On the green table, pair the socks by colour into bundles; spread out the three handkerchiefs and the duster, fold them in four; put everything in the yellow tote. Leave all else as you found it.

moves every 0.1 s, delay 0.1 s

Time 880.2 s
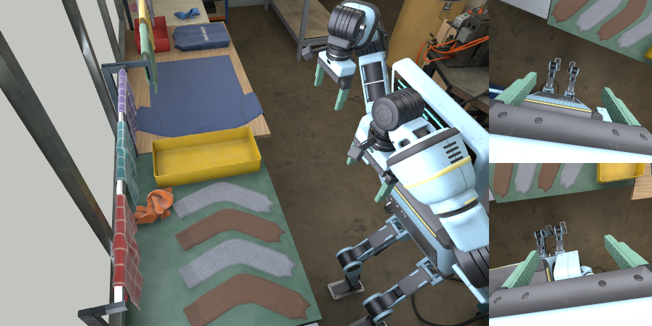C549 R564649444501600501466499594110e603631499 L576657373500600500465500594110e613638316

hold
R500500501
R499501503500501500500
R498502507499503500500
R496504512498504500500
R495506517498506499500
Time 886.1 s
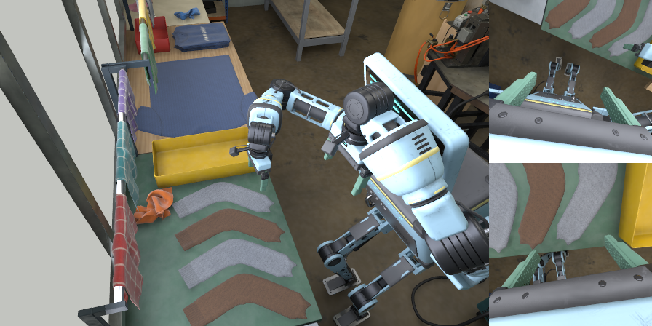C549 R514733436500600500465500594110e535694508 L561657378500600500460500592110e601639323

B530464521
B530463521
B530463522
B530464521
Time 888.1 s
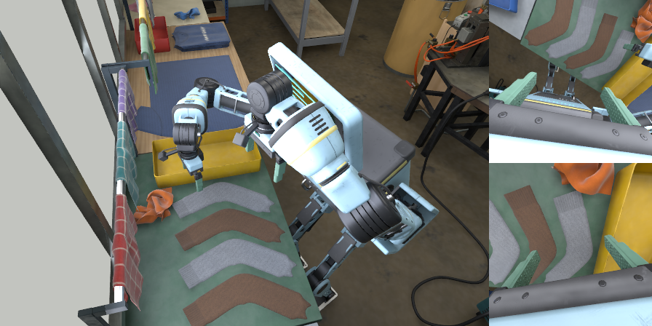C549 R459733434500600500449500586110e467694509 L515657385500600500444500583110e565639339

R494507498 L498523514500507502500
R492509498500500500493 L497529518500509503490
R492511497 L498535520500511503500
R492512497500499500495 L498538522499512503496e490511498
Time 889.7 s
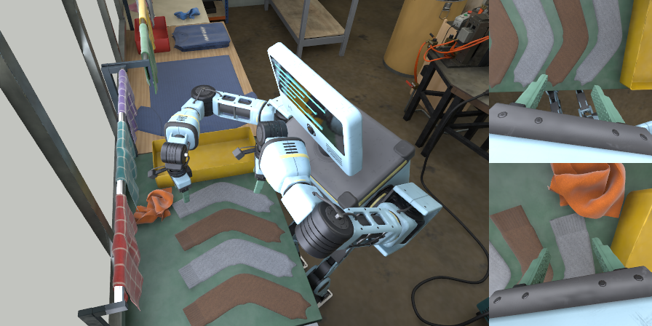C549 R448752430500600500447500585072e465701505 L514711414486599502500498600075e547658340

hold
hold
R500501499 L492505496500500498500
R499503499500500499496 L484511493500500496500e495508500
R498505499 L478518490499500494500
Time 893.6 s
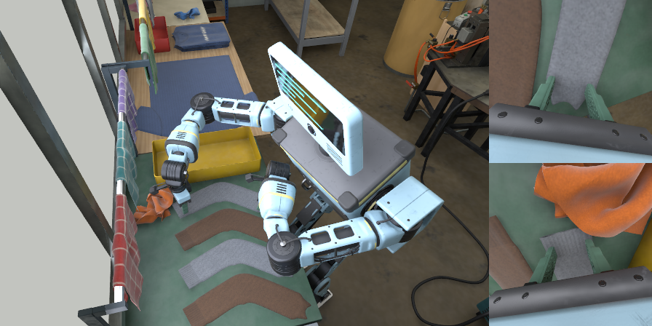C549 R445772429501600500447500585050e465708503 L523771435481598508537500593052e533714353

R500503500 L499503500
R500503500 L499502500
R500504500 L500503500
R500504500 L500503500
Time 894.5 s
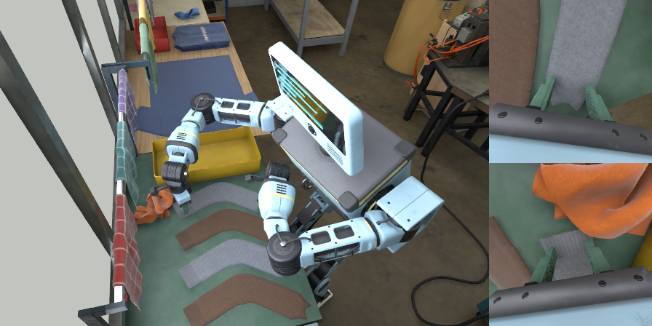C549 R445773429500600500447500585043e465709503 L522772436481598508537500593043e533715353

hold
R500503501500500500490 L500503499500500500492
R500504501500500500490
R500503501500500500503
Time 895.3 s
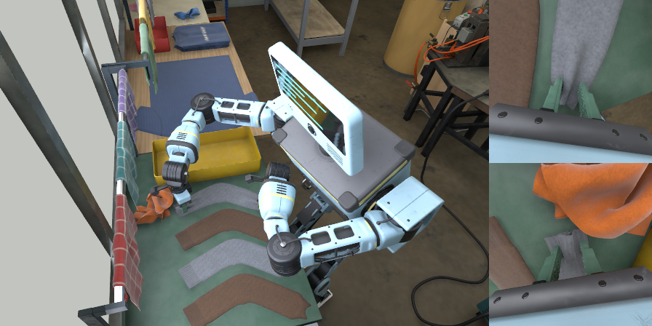C549 R445773429500600500447500585028e465709503 L522772436480598508537499593024e533715353

hold
R500503501500500499492 L499503500500500500492
R500504501
hold
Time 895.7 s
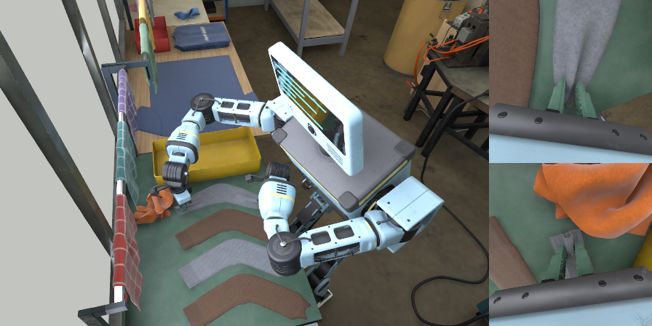C549 R446773429500600500446500584017e465709503 L522772436480598508537499593018e533715353

hold
R499503501500500500492 L499502499499500499492
R500503501501500500492
R500504501501500500503 L500503500500500500500
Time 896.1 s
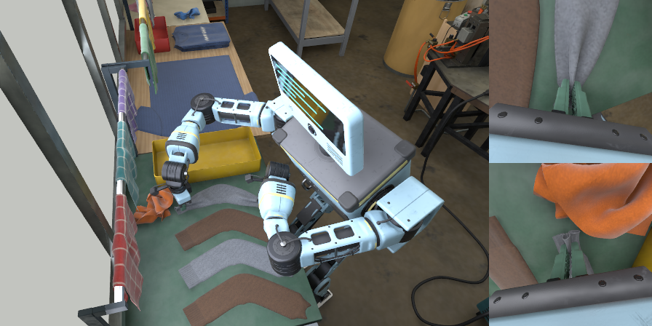C549 R445773429501600499446501584006e465709503 L522772436481598508537500593007e533715353

hold
R500503501500500500495 L500503499500500500495
hold
hold
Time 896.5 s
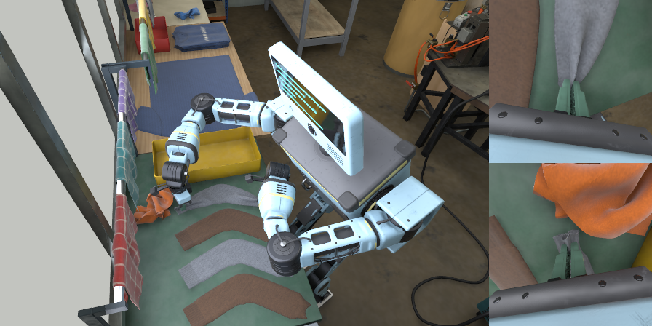C549 R446773429500600500446500584004e465709503 L522772436481598509537499593003e533715353

hold
R499504501
hold
hold
hold
R500503501
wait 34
R498498500 L498498499
R497491500500500500500 L496492498499500499500
R495482498499500501500 L494483497499500498500
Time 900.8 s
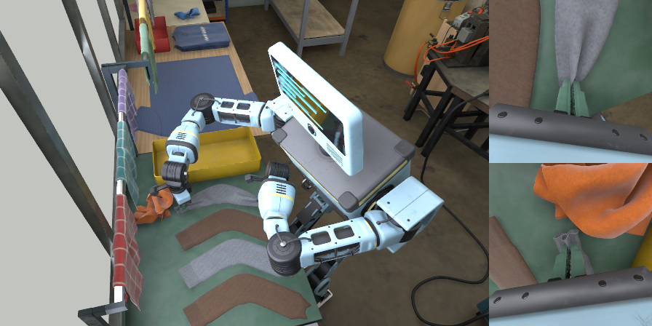C549 R445772429500600500446500584004e465709503 L522772435481598508537500593003e533715353

R495475497499500502500 L494477496498500498500
R494471496499500502500 L493473494498500497500
R494469496499501502500 L493470493498500497500
R494466493499501503500 L494467491498500496500
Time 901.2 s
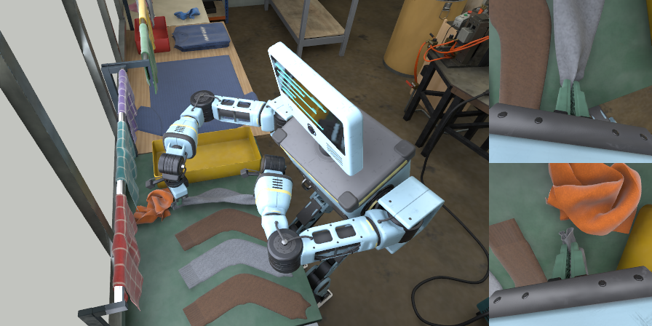C549 R443761428498600498447500584004e464705503 L519761433485599506537500593003e532709353

R496464489498500504500 L495465489498500495500
R498464485497499504500 L496465486498500495500
R500467482498500504500 L498467484498500495500e501478492
R502476480498500503500e495489485 L501475483498500495500e503475489
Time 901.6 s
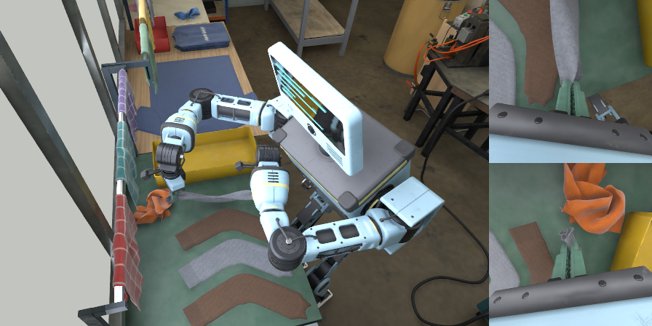C549 R441746423492600495447500584004e463700501 L517746428492600503537500593003e532701350

R504485479498500503500 L503484482498500495500e504482488
R505492478 L505492481
R507499477 L507498479499500498500
R508500475500500499500 L508500477
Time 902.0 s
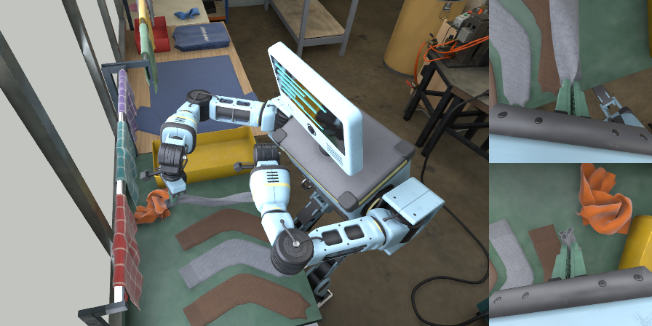C549 R443740414489599493447500585004e461697494 L519740420497600501538500593003e534694344

R509500473 L509501475
R510500470 L510501472
R511501468500500499500 L512500470499499499500
R512501466 L513500467
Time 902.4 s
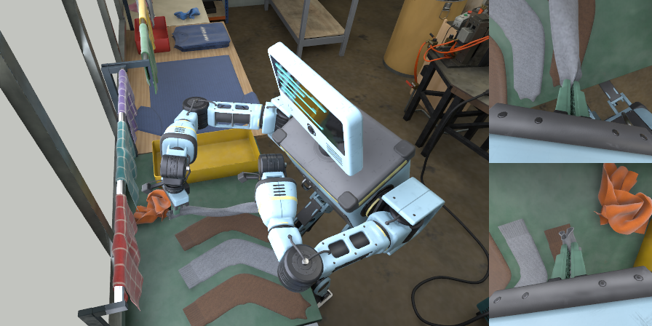C549 R447740401490599493447500585004e460697482 L523740408498600501537500593003e538695334

R512500465 L514500466499500498500
R512500466501500500500 L514500467
R511500469 L514500470
R509500475500500499500 L511500476
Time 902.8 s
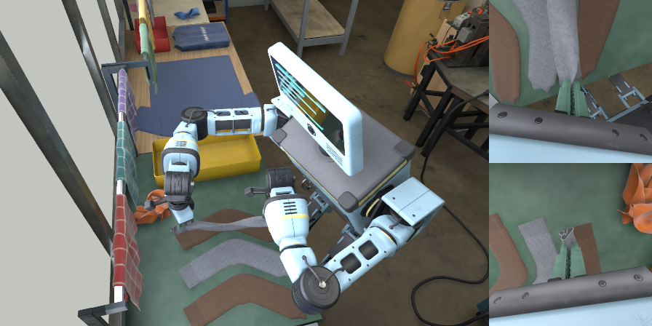C549 R453740387491599495447499585004e460697468 L529740394500600500537500593003e546696321

R506500482 L508500482
R503500490 L504500491
hold
L500500500
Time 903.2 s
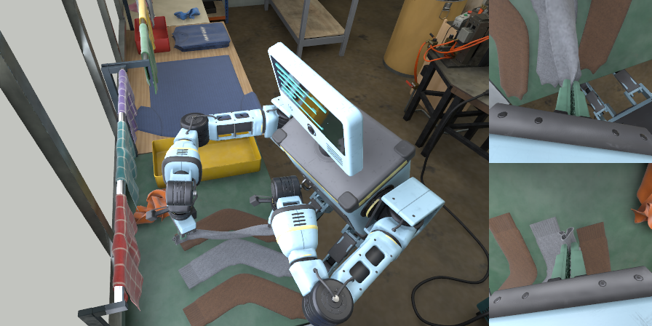C549 R455740380491599495447500585004e461696459 L532740388500600500537500593003e552697314

hold
hold
hold
hold
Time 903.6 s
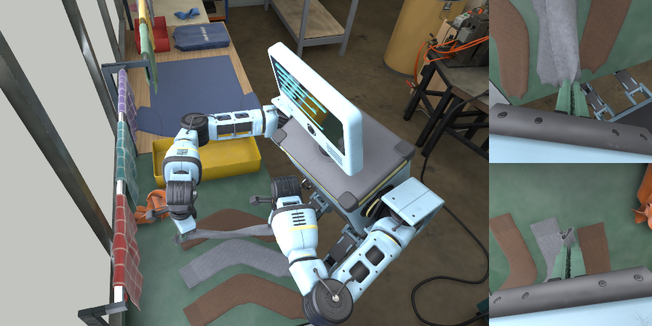C549 R455740380491599494447500585004e461696459 L532740388500600499537501593003e552697314

hold
hold
hold
R500504500 L501504500
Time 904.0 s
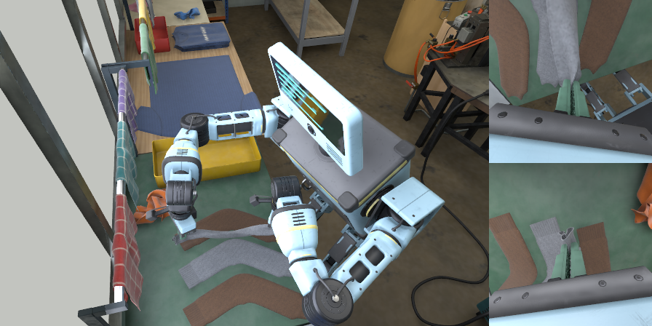C549 R455740380491599494447500585004e461696459 L532740388500600499537501593003e552697314

R501508499 L501508499
R501512498 L501512498
R501514496 L502515497
R501517495 L502518495
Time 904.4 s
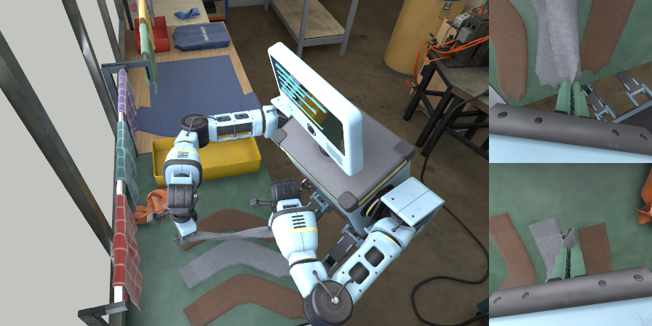C549 R456744380491599495447500585004e461698459 L533744387500600499537501593003e552699313

R502518493 L503518493
R503517492 L503517491
R503516490501500499500 L503516490
R504515486 L504515487
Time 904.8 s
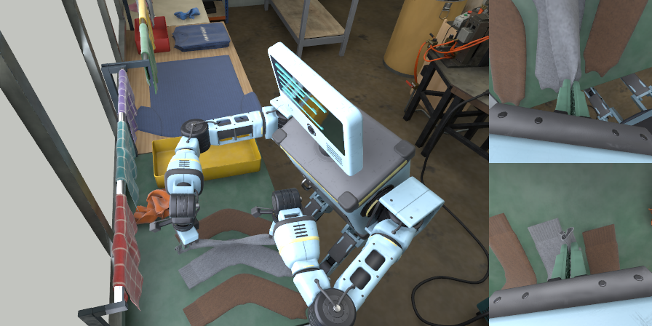C549 R457752376492600495447500585004e462702457 L534752384500600500537501593003e555704311

R504513483501500498500 L505513484e515504487
R504512483e505502482 L505513483
R504513484501500499500 L504513484
R503514487501500499500 L504514487
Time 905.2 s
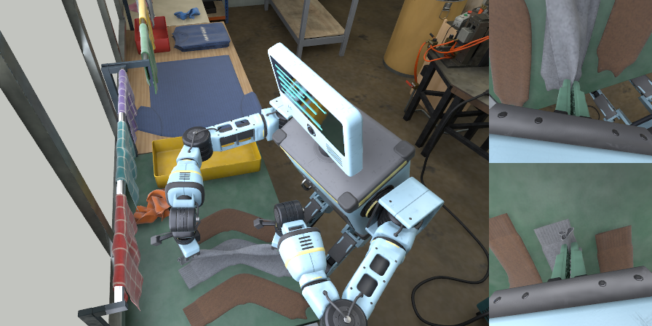C549 R458758370494600497447500585004e464704449 L536758377500600500537500593003e562707305

R503516489501500498500 L503515490
R503518492501500498500 L502517492
R502519493501500498500 L502519492
R502518494501500498500 L502518494
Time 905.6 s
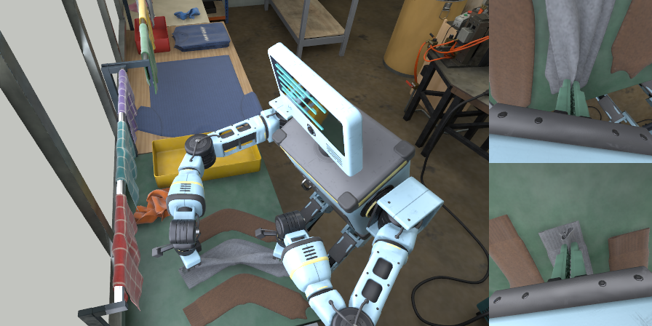C549 R460765365497600499447499585004e466707443 L537765373500600500537500593003e567711302

R501517496501500498500 L501516496
R501513498 L500513497
R500509499500500499500 L501510498
R500505499 L501505500
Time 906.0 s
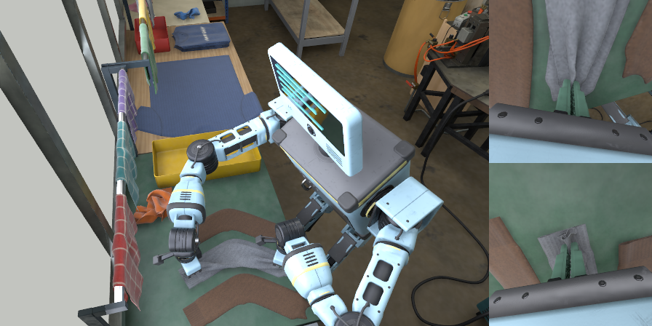C549 R460771364499600500447500585004e468710440 L538771371500600500537501593003e570715301

hold
L500501500
hold
R500500500500500500510 L500501500500500499510
R500500500500500500504 L500501500500500499505
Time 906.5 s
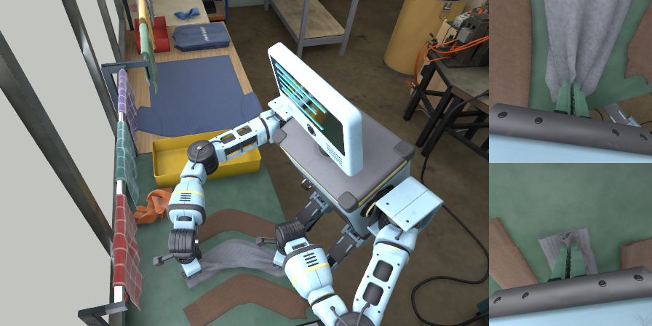C549 R460772363500600500447500585004e469711440 L538772371499600500537501593003e571716301

R500500500500500500511 L500501500500500500512
hold
hold
hold
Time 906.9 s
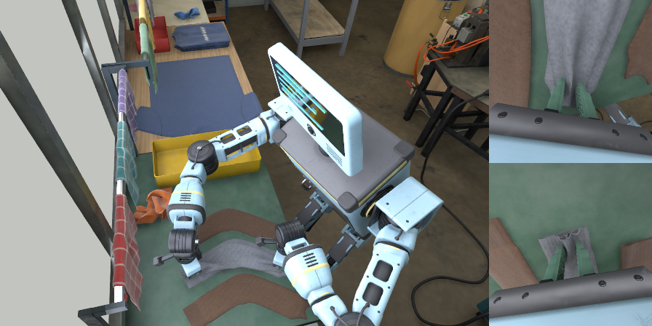C549 R460772363500600500447500585020e469711440 L538772371500600500537500593020e571716301

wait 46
R500501500500500500516 L500500500500500500517
hold
hold
R500500499 L500501500
R500500499500500500513 L500501500500500500514
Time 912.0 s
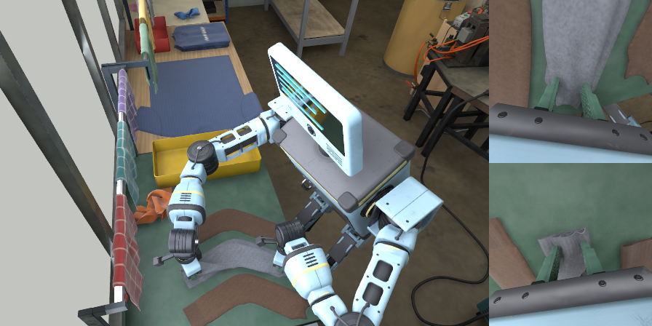C549 R460772363500600500447500585036e469711440 L538772371500600500537500593037e571716301

hold
hold
hold
R500500500500500500506 L499500500500500500507
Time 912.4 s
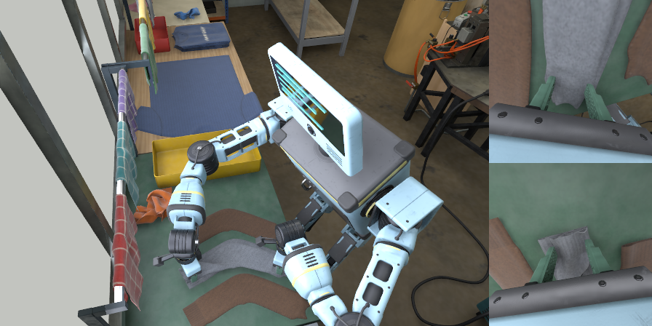C549 R460772363500600500447500585049e469711439 L538772371500600500537500593051e571716301

hold
L500501500
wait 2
L500500500
hold
R500499500500500500504 L500499500
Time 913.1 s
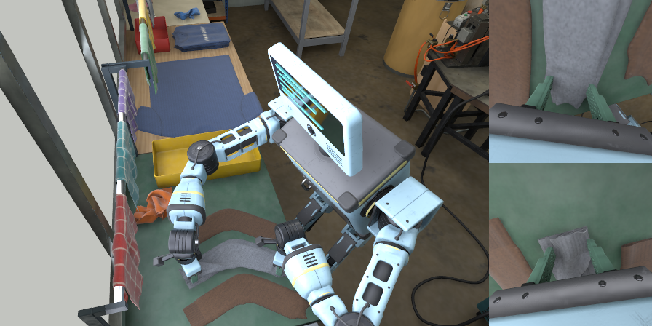C549 R460772363500600500447500585055e469711439 L538772371500600500537500593057e571716301

R500493500500499500500 L500494500500497500500
R500485501500498500507 L501488500500493500504
R500478503500497500500 L501483500500490500500
R501475505500496499503 L501482500500487500500
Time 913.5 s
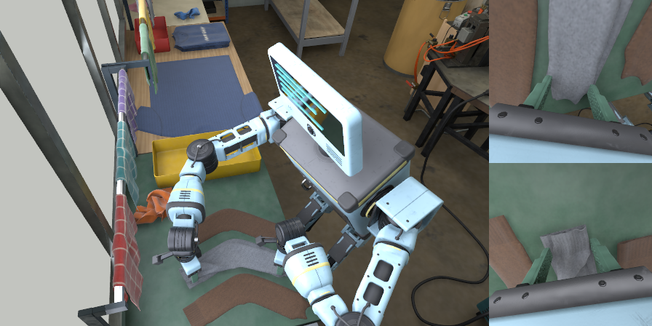C549 R460768363500600500445500583066e468710440 L538769371500600500531500595061e570715301

R501476507500496500500 L501486499501484500500
R500481511499496501503 L502492499500482499500
R500484515499496501500 L502496499500482499500
R499486520499496501503 L502497499500482500500
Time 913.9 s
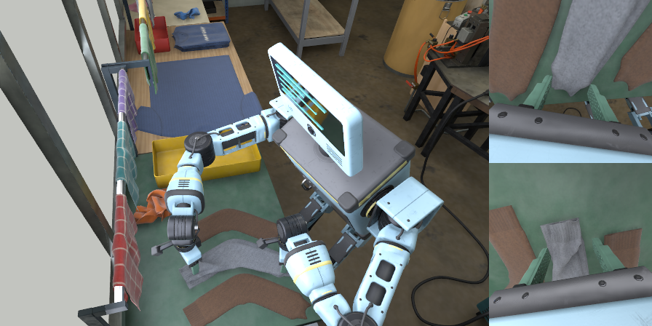C549 R460758367499600499440500580072e466705444 L539763371501600500507500600061e570712300

R499488523499496502500 L502498499500482500500
R499489526499496502503 L502498499500482500500
R499490529499496501500 L502498499500482500500e502497498
R499491530499496501503 L502499498500482500500
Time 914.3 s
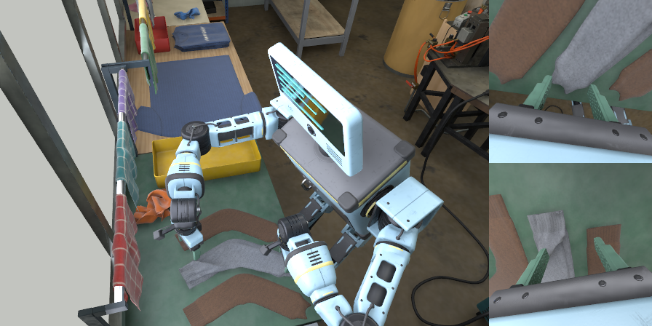C549 R460753378496600497435500576078e462702455 L539762370500600500479500598061e571713300

R500492531499496501500 L502499498500482500500
R500492532499496501503 L502499499500482500500
R500492532499496501500 L502500499500482500500
R501492532499495501503 L502500499500482500500
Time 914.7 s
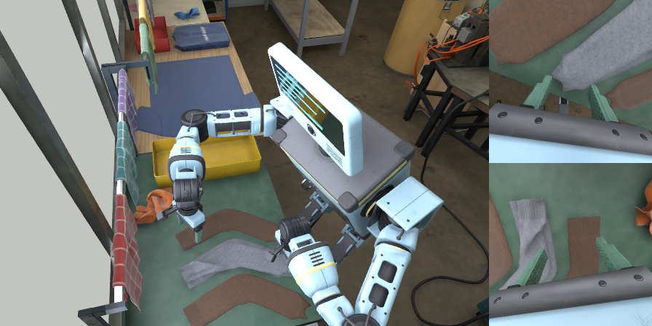C549 R460750390495600495431500572084e460701469 L540762370500600500456500590061e572713299

R502492532500494501500 L501501499500482500500
R502491533500494500504 L501503499500482500500
R503491535500494500500 L502504499500482500500
R505492537501493500504 L502505500500482500500
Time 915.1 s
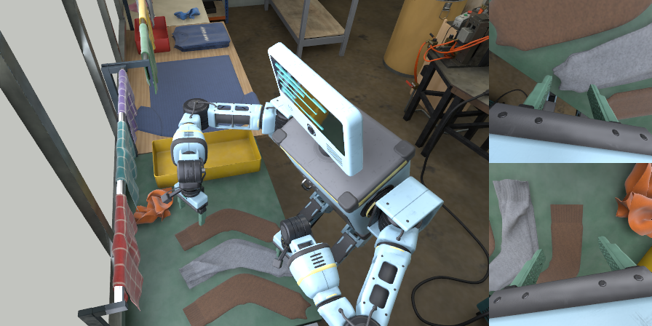C549 R460746406494600493425500566091e460700484 L541763369500600500431500572061e573714299

R505492539501493500500 L501507500500482500500
R505492539500494499503 L501508500499482500500
R506494537500494499500 L502508500499483500500
R506495534501495500500 L501508500500486500500
